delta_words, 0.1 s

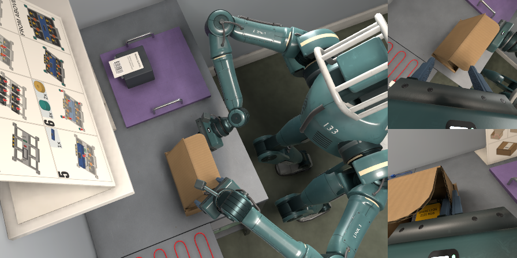R -88 1369 494, -85 45 -29, -32 1 95, 2. L -10 1253 305, -33 86 39, 70 -6 72, 82. Base. Camera 2301, -4 93 37, 100 4 0

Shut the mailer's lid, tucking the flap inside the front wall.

R left 1 down 1 tipaway 0 close 2 L left 22 down 2 away 32 tipnear 1 cw 16 tipright 10 B500500500
